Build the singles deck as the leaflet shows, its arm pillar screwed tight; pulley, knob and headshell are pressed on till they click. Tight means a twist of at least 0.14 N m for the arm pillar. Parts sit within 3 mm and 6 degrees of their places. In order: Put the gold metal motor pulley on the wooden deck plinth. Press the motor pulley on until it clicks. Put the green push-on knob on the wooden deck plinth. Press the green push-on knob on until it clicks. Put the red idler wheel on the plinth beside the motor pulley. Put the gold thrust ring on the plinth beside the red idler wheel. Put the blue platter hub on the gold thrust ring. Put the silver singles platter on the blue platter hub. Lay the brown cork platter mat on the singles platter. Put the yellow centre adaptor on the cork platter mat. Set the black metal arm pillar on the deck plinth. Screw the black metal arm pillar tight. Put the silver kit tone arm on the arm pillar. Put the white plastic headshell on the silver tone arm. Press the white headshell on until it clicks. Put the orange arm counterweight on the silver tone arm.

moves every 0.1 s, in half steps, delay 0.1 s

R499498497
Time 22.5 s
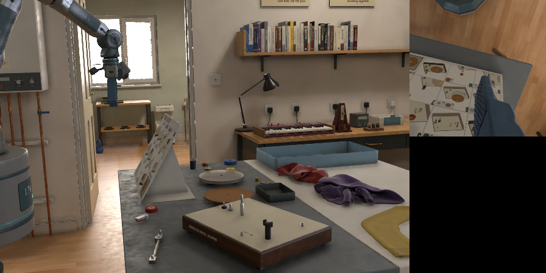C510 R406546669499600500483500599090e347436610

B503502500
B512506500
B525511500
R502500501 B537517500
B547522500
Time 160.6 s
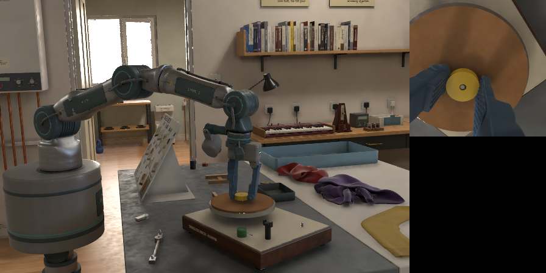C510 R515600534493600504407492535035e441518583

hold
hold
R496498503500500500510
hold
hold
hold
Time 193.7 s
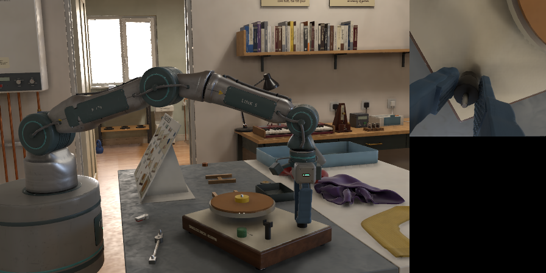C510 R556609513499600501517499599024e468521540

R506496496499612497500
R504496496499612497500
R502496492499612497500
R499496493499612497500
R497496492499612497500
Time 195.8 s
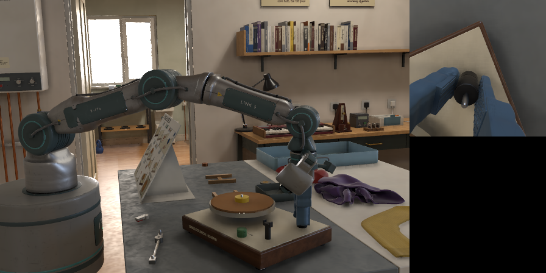C510 R556609506500600500493500400024e468522537

hold
hold
R497496501
R497496496500492500500
R502496496500454500500
R509498500500414500500
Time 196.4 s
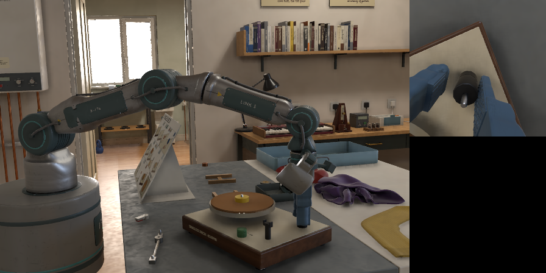C510 R556608506500600499495499400037e468522537

R513496506498392499500
R511498510498388499500
R507496513500388500500
R506496514500388500500
R503498517500388500500
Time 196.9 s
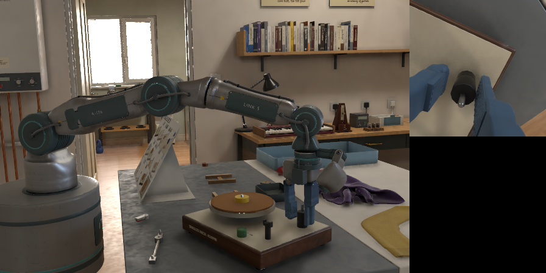C510 R559608507501600500575499434037e469527537

R500496518498388499500
R498496517500390500500
R494496517500390500500
R489500517500388500500
R487496516500388500500
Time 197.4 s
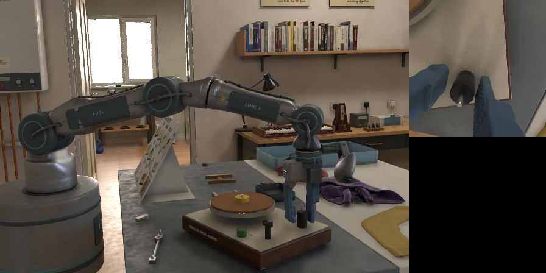C510 R560609511501600500596499529037e470527539

R487494513500388500500
R484496510500388500500
R482496509500388500500
R481496506500390500500
R481498502499390502500
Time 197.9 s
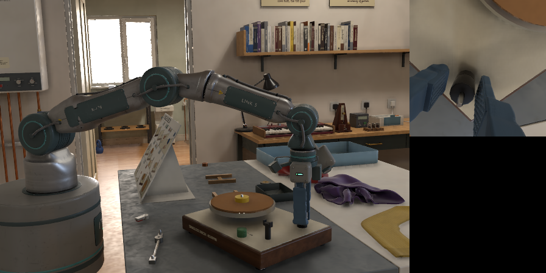C510 R557608514501600501526499597037e468520540

R481496497499388502500
R482498496499388502500
R484496492500388500500
R487496491500388500500
R488496487499390502500
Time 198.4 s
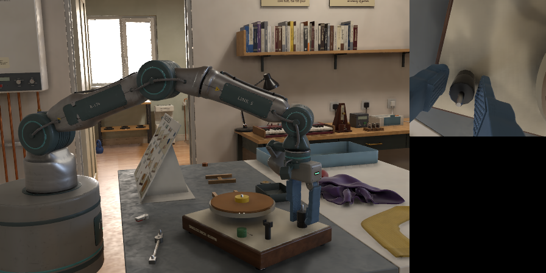C510 R553609513499600501432499573037e466516540

R491498487499390502500
R494498486499396502500
R499496493500432500500
R504496500500474500463
hold
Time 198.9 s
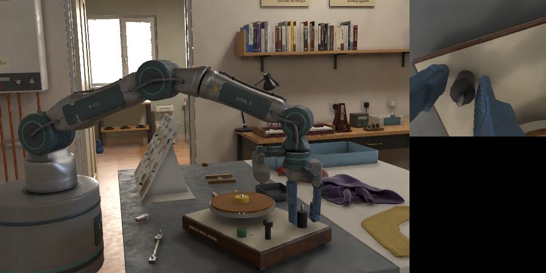C510 R552609509499600500400499493037e466516538

hold
hold
R497496501498508499500
R497496505498546499500
R499496511499588497500
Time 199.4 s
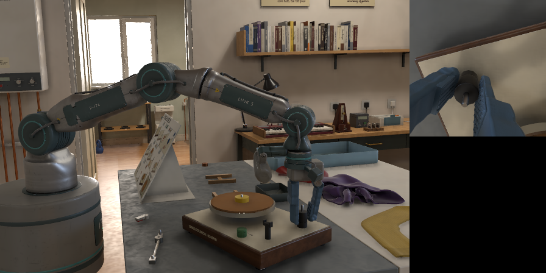C510 R553609510498600500400498493024e466518539

R501496512501610498500
R503496513501614498500
R504496511501614498500
R504496509501614498500
R506496505499614497500
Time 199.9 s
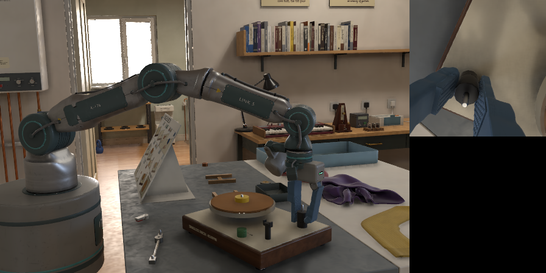C510 R554609512498600501434498575024e467518539

R507496504499614497500
R506496501499614497500
R506496501499614497500
R505496498499614497500
R504496497500614500500
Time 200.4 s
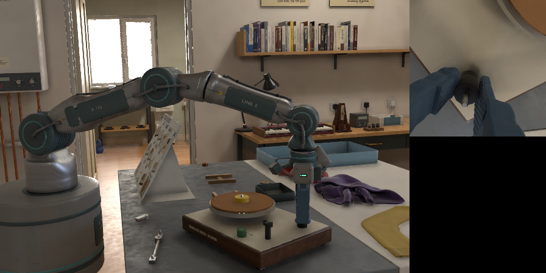C510 R557609512500600502531498595024e468521540

R503496495500614500500
R501496494500616500500
R499496493500616500500
R496496494500614500500
R495496493501614498500
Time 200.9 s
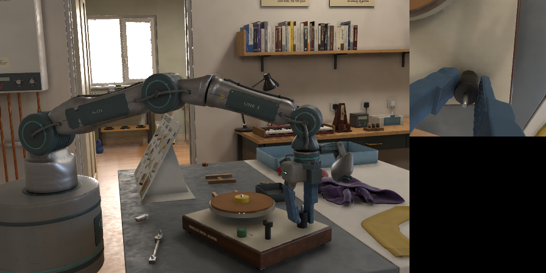C510 R559609510501600501598499522024e469525539

R492496494501614498500
R489496495500614500500
R488496496500614500500
R487496498500614500500
R487496498500608500500
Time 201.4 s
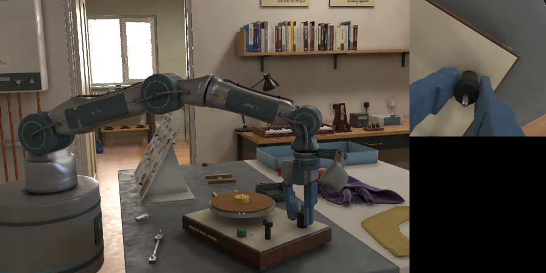C510 R558609507501600499569499428024e469525537

R488496501500570500500
R490496502498528499500
hold
hold
R492496503500514500500
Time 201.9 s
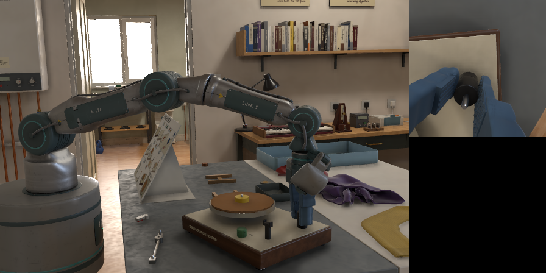C510 R557609507500600499525499403024e468524537

R492496503500528500500
R492496503499522497500
R496496504499510497500
hold
hold
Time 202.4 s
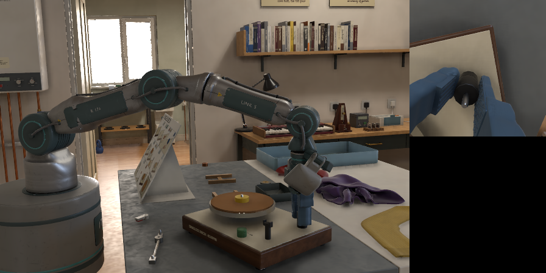C510 R556609506500600499512499401024e468522537

R494496504500516500500
R492496503500528500500
R494496504500524500500
hold
hold
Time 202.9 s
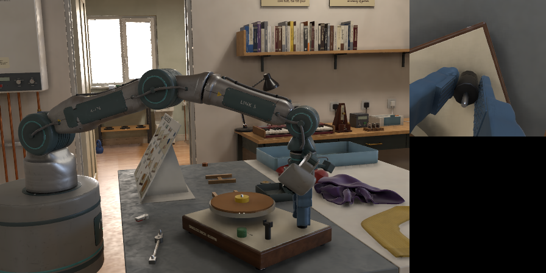C510 R556609506500600499499499400025e468522537

R496496503500502500511
hold
hold
hold
hold
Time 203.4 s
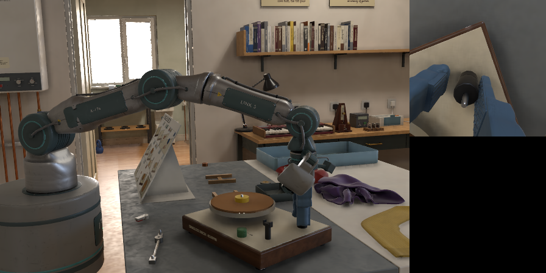C510 R556609506500600499497499400036e468522537

R497494501
R496488498
R496464498
R496444500
R496454503
R496480503
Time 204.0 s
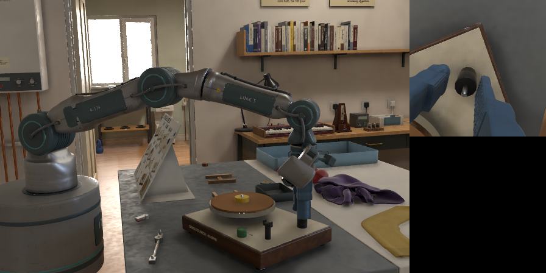C510 R556603506500600499497499400036e467520537

hold
hold
R484482501500492500500
R471466499498484499500
R452458498498474499500
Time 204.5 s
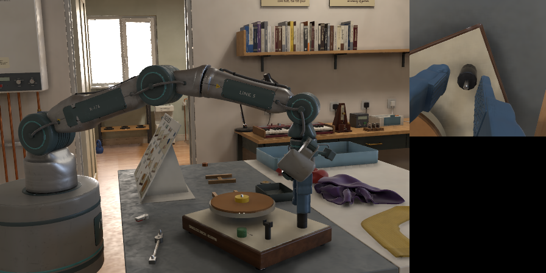C510 R555600506500600499499499400036e466518537

R436466499498468499500
R417472501500460500500
R403478503499452502500
R390484505497446501500
R381490510497442501500
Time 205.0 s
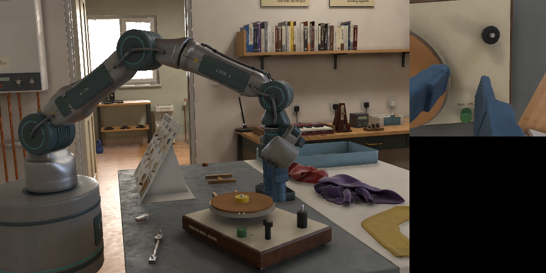C510 R537592506501600498531498405036e453494539

R375498513498438499500
R371506516500436500500
R371514521499438502500
R374518524499438502500
R377526528499438502500
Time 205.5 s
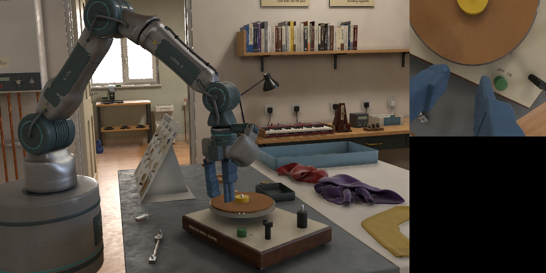C510 R505593509504600498576496435036e433473543

R378534529500440500500
R384542531500444500500
R394546532500450500500
R412548528499458502500
R432548524499468502500
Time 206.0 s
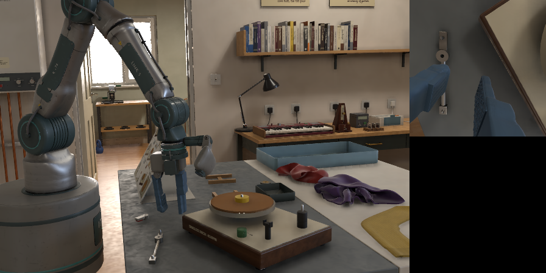C510 R475603517506600499598494482036e419465545

R456546516500480500500
R472538511500488500500
R487522504
hold
hold
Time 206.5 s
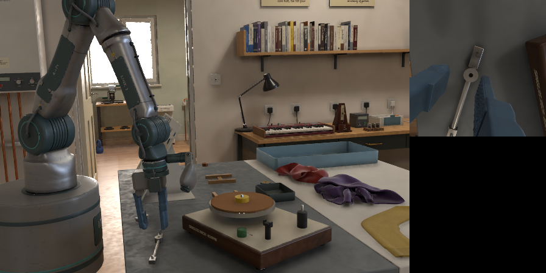C510 R465614521506600500600494500036e421466543

hold
R499506502502502501500
R501516503
R503522504500504500500
R503522504
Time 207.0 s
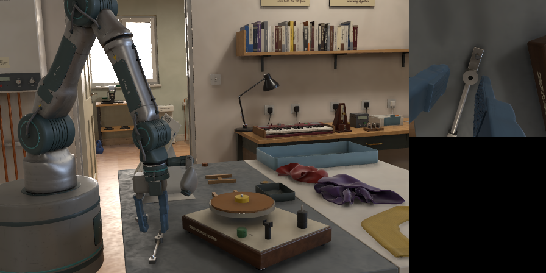C510 R465617521505600501600495499036e423467542

R501520503500502500500
R499518502
R500516500
R500514500
R499510502
